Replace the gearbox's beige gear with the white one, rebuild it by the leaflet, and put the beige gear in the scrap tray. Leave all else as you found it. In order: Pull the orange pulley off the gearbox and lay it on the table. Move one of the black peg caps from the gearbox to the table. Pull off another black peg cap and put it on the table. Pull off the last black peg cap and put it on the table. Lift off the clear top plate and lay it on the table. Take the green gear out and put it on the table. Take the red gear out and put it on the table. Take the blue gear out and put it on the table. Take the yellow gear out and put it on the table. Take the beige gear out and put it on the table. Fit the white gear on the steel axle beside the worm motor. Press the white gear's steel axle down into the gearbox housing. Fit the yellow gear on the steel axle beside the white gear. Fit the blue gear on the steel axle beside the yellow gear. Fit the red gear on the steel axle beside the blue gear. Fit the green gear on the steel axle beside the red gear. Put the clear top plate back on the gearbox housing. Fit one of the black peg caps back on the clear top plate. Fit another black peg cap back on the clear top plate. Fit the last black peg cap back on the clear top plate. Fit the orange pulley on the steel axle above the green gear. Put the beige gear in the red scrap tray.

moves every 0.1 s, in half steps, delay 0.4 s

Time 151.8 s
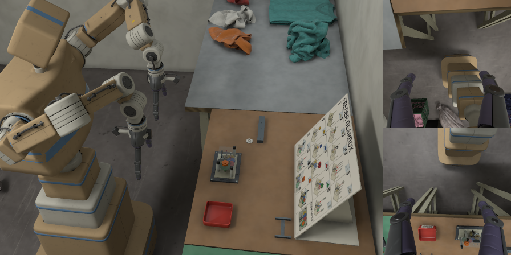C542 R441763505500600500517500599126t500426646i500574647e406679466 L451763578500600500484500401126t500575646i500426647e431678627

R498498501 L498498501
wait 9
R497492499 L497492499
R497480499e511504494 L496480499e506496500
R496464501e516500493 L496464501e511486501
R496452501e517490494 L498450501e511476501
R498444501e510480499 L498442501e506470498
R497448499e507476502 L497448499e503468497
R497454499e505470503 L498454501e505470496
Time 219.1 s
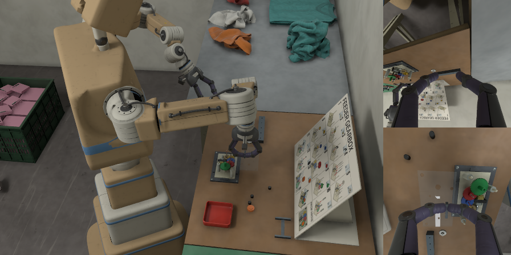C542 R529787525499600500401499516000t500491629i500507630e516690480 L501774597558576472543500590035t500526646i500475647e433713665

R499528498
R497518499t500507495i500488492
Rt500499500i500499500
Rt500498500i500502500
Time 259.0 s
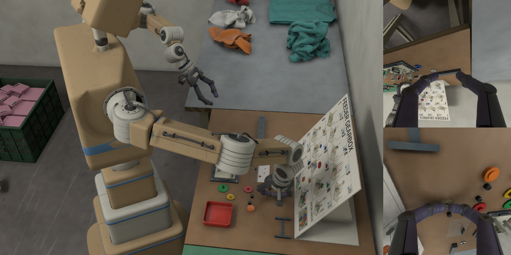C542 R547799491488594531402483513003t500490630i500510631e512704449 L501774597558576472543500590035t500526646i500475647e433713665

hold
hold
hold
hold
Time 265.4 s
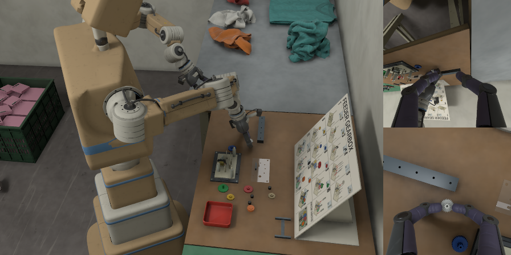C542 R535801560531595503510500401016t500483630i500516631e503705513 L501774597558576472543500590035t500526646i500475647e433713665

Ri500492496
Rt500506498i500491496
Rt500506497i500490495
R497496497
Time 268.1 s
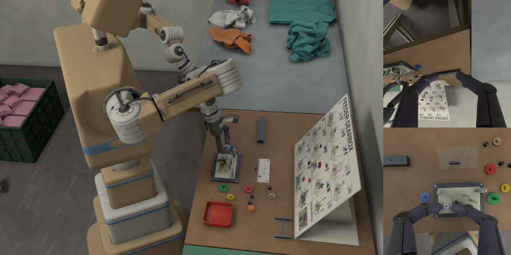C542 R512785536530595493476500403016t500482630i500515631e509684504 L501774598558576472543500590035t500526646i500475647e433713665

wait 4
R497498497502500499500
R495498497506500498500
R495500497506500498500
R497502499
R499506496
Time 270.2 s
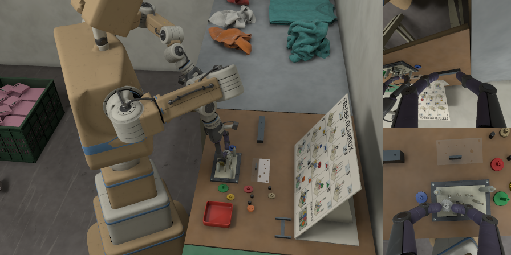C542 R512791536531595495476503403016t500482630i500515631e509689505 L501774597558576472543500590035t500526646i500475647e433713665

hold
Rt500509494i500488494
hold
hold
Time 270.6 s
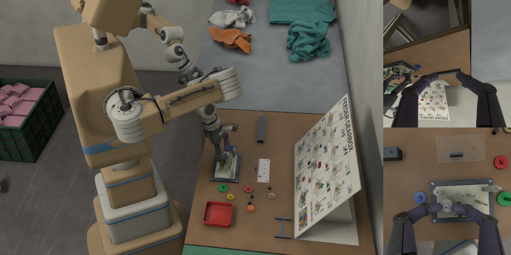C542 R511793536531595495476503403016t500482630i500515631e509691505 L501774598558576472543500590035t500526646i500475647e433713665

Rt500508496i500488494
Rt500504498i500494497
Rt500499500i500500499
Rt500497500i500502500
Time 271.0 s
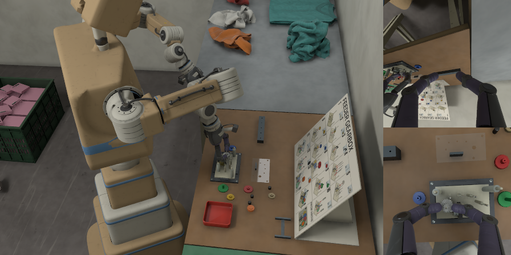C542 R511794536531595495476503403016t500483630i500515631e509691505 L501774597558576472543500590035t500526646i500475647e433713665

Rt500496500i500504500
Rt500498500i500504500
hold
hold
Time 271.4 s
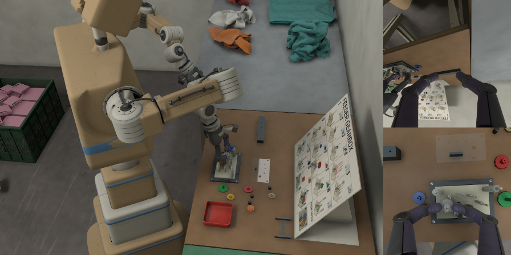C542 R511794536531595495476503403016t500483630i500516631e509691505 L501774597558576472543500590035t500526646i500475647e433713665

hold
hold
hold
hold
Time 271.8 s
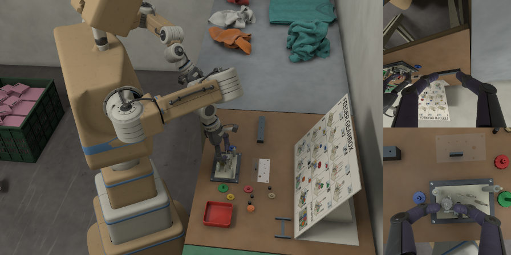C542 R511794536531595495476503403023t500480630i500519631e509691505 L501774597558576472543500590035t500526646i500475647e433713665

R499474498
R499452498501500504500
R501442497503494522500
R501450497504488543500t500505501i500495500
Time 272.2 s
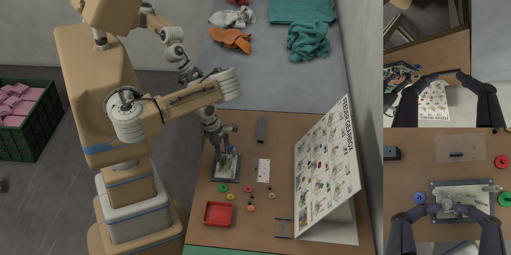C542 R511794536531595495476503403023t500480630i500520631e509691505 L501774597558576472543500590035t500526646i500475647e433713665

R504474499507486546500t500504499i500496498
R502502499506488538500t500504500i500496500
R499512498503494522500t500502499i500497498
Rt500501501i500499501
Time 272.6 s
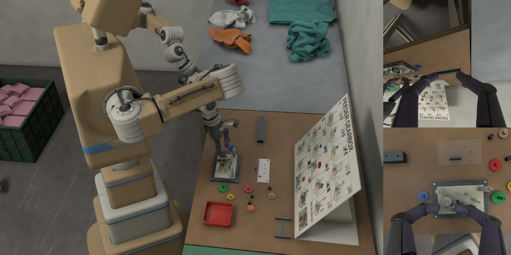C542 R511787536526597496477502403023t500480630i500520631e511686501 L501774598558576472543500590035t500526646i500475647e433713665

R499498498t500501499i500496498
Rt500499501i500501501
R499498498t500500501i500500501
hold
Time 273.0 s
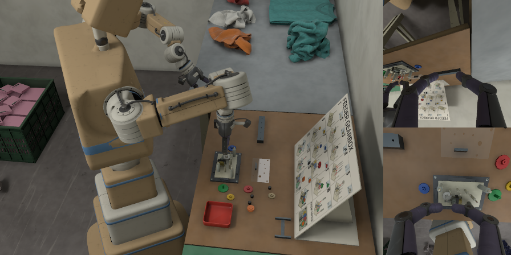C542 R511785536500600500484500401014t500485630i500515630e514685491 L501774597558576472543500590035t500526646i500475647e433713665

hold
hold
hold
hold
hold
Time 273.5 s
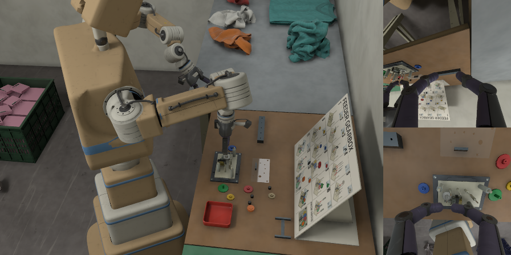C542 R511785536500600500484500401012t500485631i500514631e514685491 L501774597558576472543500590035t500526646i500475647e433713665

R497504499t500505500i500495500
R497512499
R497514499t500505500i500495500
R499510498t500504500i500495500
Rt500504500i500495500
R497500497t500504500i500496500
Rt500501498i500497498
Rt500504497i500493496
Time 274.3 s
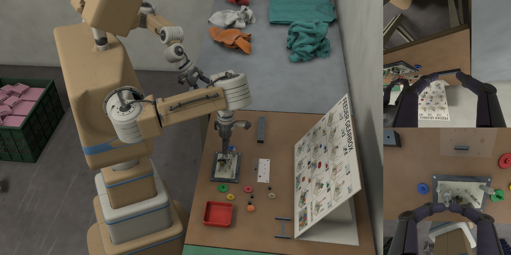C542 R511788536500600500484500401003t500490631i500510631e514687491 L501774597558576472543500590035t500526646i500475647e433713665

Rt500506495i500490493
Ri500489493
hold
R499498498
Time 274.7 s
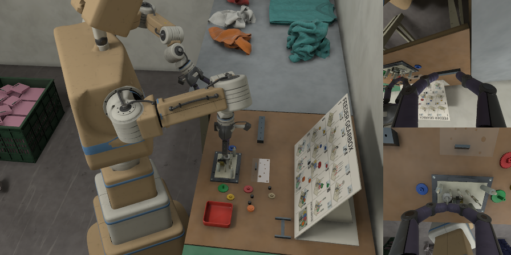C542 R511788536500600500484500401000t500493631i500507631e514688491 L501774597558576472543500590035t500526646i500475647e433713665

R499500498
hold
R497502499
hold
hold
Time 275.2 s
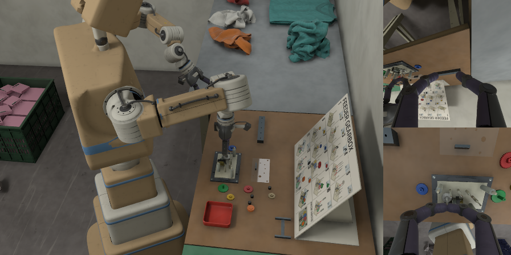C542 R511788536500600500484500401000t500493630i500506631e514688491 L501774597558576472543500590035t500526646i500475647e433713665

R499500496
hold
hold
hold
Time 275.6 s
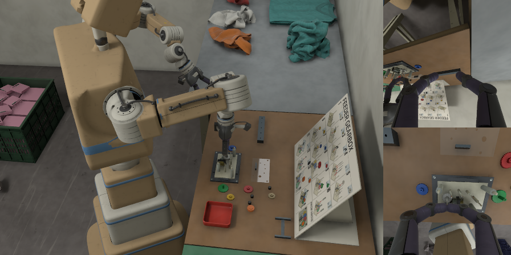C542 R511789536500600500484500401000t500492630i500506631e514688491 L501774597558576472543500590035t500526646i500475647e433713665

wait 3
R499502498
R499504498
R497508497
R497510497
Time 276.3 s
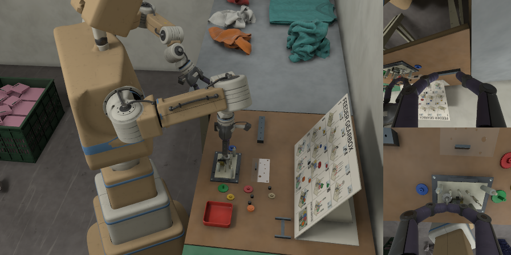C542 R511789536500600500484500401000t500492630i500506631e514688491 L501774597558576472543500590035t500526646i500475647e433713665

R497512497
R499514496
R499514496
R496516495
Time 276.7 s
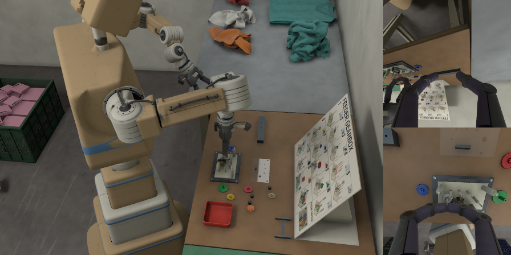C542 R511789536500600500484500401000t500492629i500506630e514688491 L501774597558576472543500590035t500526646i500475647e433713665

R496514495
hold
R499498496
hold
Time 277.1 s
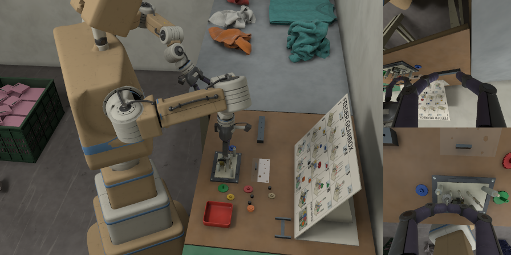C542 R512790536500600500484500401000t500492629i500507629e514689491 L501774597558576472543500590035t500526646i500475647e433713665

hold
hold
hold
hold
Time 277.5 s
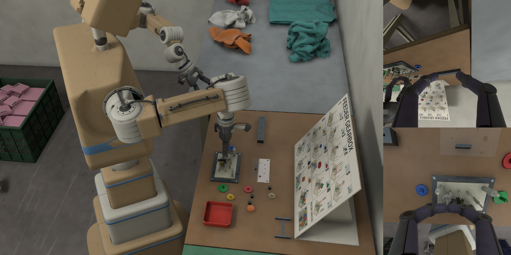C542 R512790536500600500484500401000t500492629i500507630e514689491 L501774598558576472543500590035t500526646i500475647e433713665

R499498498
hold
hold
hold
hold
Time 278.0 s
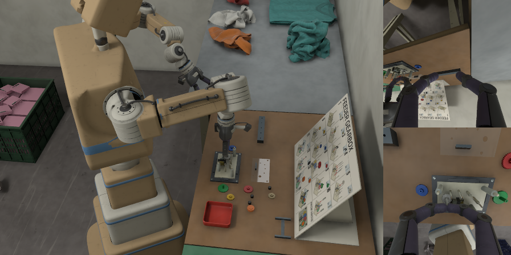C542 R512790536500600500484500401000t500492629i500507630e514689491 L501774597558576472543500590035t500526646i500475647e433713665

R499498498
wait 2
Rt500506497i500491495
Rt500502499i500496498
Rt500499500i500501500
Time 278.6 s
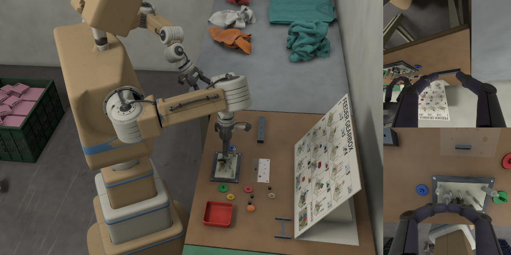C542 R512789536500600500484500401000t500492630i500506630e514689491 L501774597558576472543500590035t500526646i500475647e433713665

Rt500497500i500503500
Rt500494500i500505500
Rt500493500i500508500
Rt500496500i500506500
Ri500503500
hold
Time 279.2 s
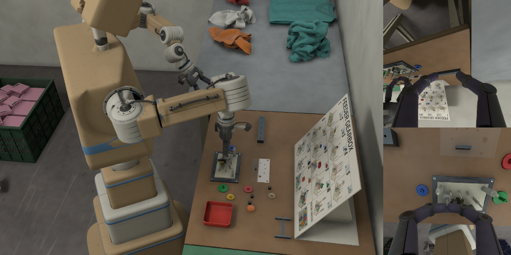C542 R512789536500600500484500401001t500490630i500508630e514689491 L501774597558576472543500590035t500526646i500475647e433713665

hold
R497480497500502500500
R496464493500506500500t500494500i500506500
R496460480500516500500t500491500i500509500
R497470465500528500500
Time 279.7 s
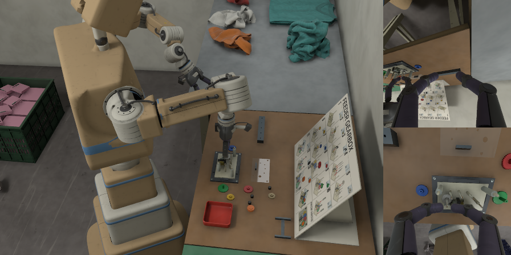C542 R512789536500600500484500401012t500485630i500514630e514689491 L501774597558576472543500590035t500526646i500475647e433713665

R500488441500550500500
R502508422500568500500
R500518411500582500500
R500518411500586500500
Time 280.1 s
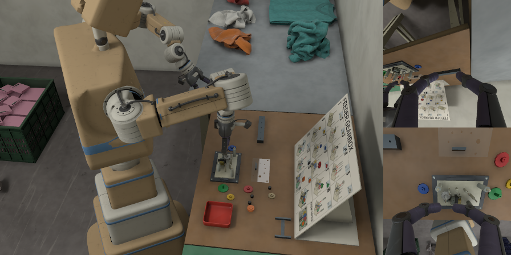C542 R511784535500600500479500402022t500480630i500519630e514685489 L501774597558576472543500590035t500526646i500475647e433713665

R501518413498590501500e500520422
R501518413498592501500e496516423
R501520413500590500500e491518421
R499522414500584500500
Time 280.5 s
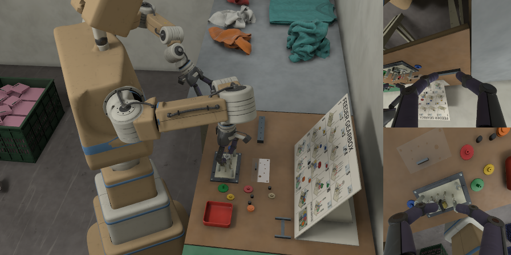C542 R512784523500600500446500416030t500476630i500523631e516687475 L501774597558576472543500590035t500526646i500475647e433713665

R500528429500570500500
R500534448500554500500
R500534473498534501500
R498530488498520501500
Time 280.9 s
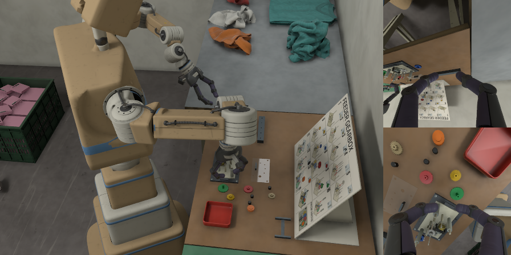C542 R512789503500600500404500472030t500476630i500523631e515691458 L501774597558576472543500590035t500526646i500475647e433713665

R497516499500508500500
hold
hold
hold
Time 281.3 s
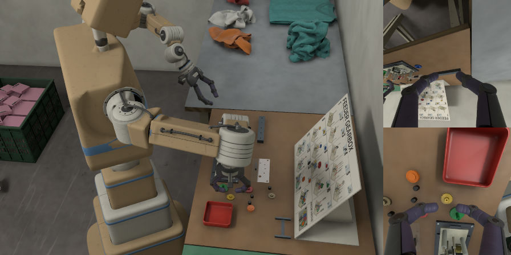C542 R512796492500600500401500512030t500476630i500523631e512696447 L501774597558576472543500590035t500526646i500475647e433713665

hold
hold
hold
R499496503
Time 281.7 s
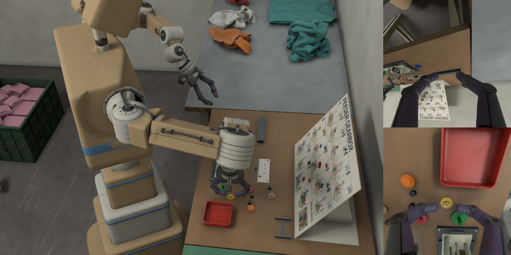C542 R512798492500600500401500516030t500476630i500523631e512698447 L501774597558576472543500590035t500526646i500475647e434713665

hold
hold
R498498501
hold
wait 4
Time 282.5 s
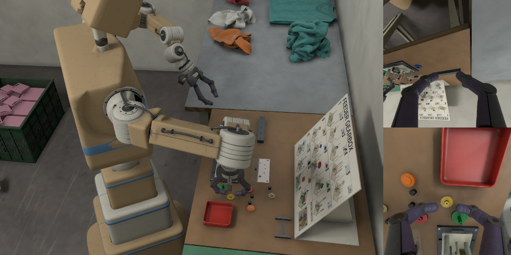C542 R512798492500600500401500515030t500476630i500523631e512698448 L501774597558576472543500590035t500526646i500475647e434713665

R497506499
R497516497
R497518497
R499512498
R500504500
hold
R498500501499502498500t500506500i500495500
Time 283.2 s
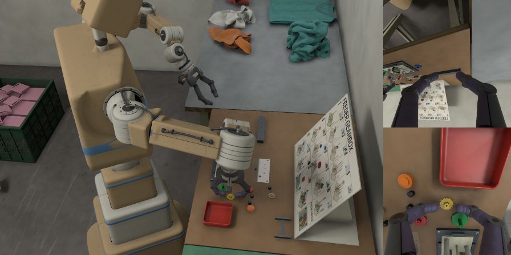C542 R512800492499600500401499516030t500476630i500523631e512699448 L501774597558576472543500590035t500526646i500475647e434713665

hold
hold
Ri500496501
Rt500501501i500496501
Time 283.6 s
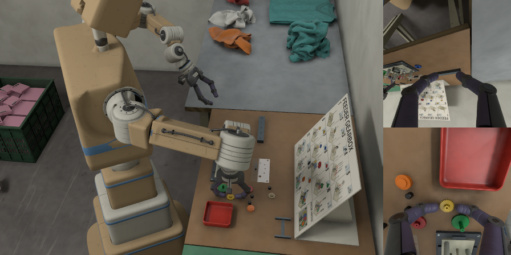C542 R512802492500600500401500516030t500476630i500523630e512700448 L501774597558576472543500590035t500526646i500475647e434713665

Rt500502501i500496501
Rt500499500i500499500
R497500499t500501498i500496497
hold
Rt500503499i500495499
Ri500496500
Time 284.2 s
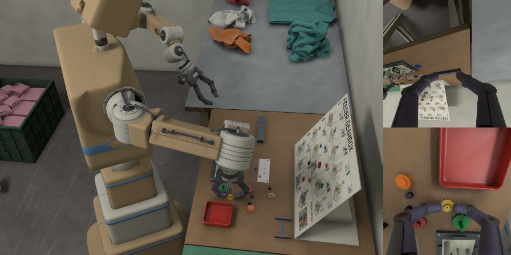C542 R512801492500600500401500516018t500482630i500517631e512700448 L501774597558576472543500590035t500526646i500475647e434713665

hold
hold
R497498499
hold
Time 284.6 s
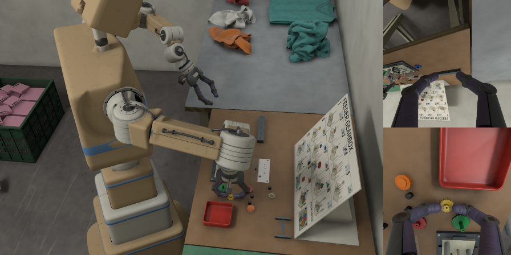C542 R512802492500600500401500516017t500482629i500516629e512700448 L501774597558576472543500590035t500526646i500475647e434713665

R497496499
hold
R498496501
R498492501t500504498i500494498
R498474501500498500500t500505498
R499456504500496500500t500506498i500492497
